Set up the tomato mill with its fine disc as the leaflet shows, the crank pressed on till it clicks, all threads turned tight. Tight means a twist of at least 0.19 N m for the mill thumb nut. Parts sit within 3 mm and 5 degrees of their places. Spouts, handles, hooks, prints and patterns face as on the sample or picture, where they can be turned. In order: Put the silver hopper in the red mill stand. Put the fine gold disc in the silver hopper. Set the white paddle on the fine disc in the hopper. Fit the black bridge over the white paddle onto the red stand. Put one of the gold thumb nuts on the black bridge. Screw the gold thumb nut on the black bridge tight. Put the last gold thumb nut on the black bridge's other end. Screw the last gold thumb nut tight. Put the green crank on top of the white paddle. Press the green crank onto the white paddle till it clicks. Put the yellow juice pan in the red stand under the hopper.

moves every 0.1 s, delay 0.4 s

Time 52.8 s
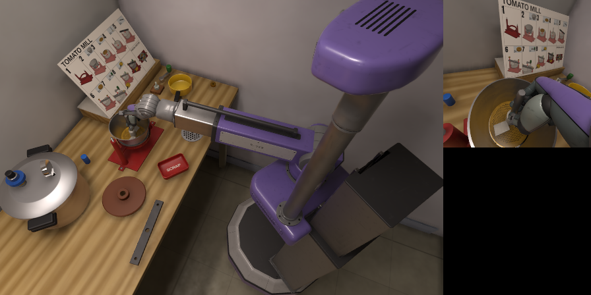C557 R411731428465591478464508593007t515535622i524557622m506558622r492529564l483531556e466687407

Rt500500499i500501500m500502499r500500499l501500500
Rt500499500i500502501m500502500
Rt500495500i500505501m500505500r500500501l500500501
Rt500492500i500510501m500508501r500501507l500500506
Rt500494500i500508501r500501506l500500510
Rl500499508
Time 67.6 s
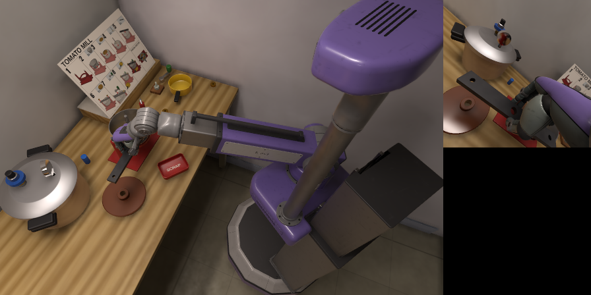C557 R420713389499600499406500534028t515524622i523567623m506567623r492529564l483531557e472669382

R487495554500502501500
R491505540500502501500t500510498
R495512524
R499512510501501500500
R500506504
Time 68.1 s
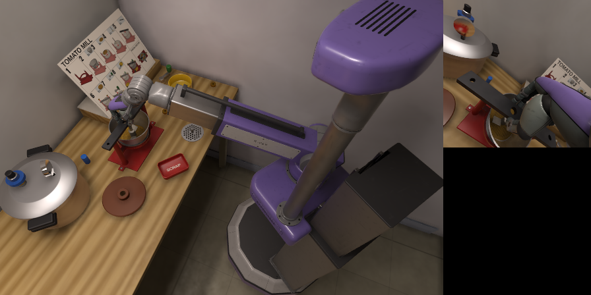C557 R413706417499600500408499539028t515524622i523567623m506567623r492529564l483531557e465663404

hold
hold
hold
hold
hold
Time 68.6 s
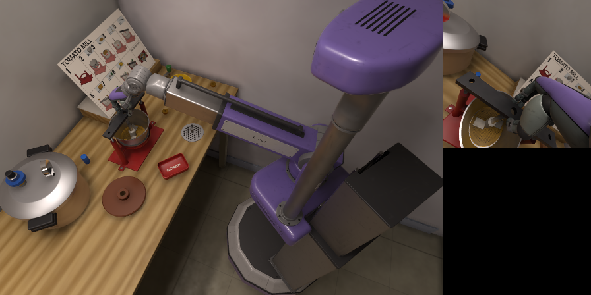C557 R410710428499600500409499541028t515524622i523566623m506567623r492529564l483531557e461666414

R502498499
hold
hold
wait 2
R502499499499499500500
R502500498497499500500
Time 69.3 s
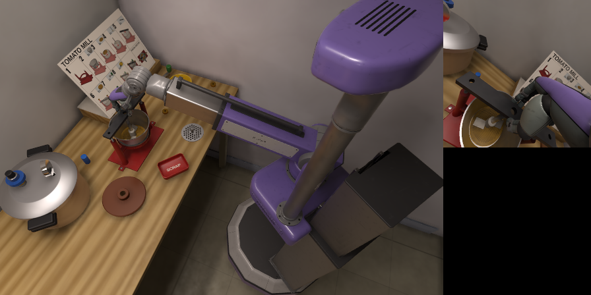C557 R410710428498600500409499541028t515524622i523566623m506567623r492529564l483531557e462666413

R501502498
R501503499
R501504500
R502504500
R501505500
R501499500
hold
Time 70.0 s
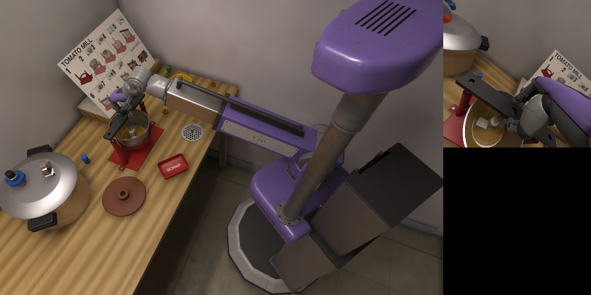C557 R410711427499600497408500540028t515524622i523566623m506567623r492529564l483531557e462667414

hold
hold
hold
hold
R502496500
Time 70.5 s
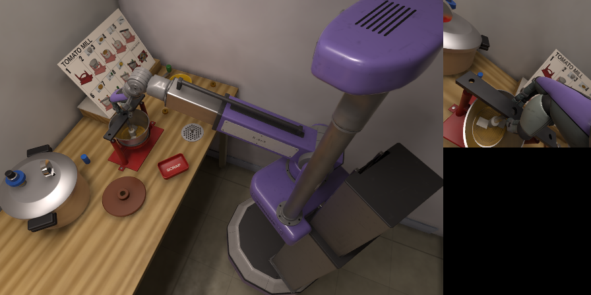C557 R410712427499600497408500540028t515524622i523566623m506567623r492529564l483531557e462668414

R502494500
R501494500
R501496500
hold
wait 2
R500498501499500498500
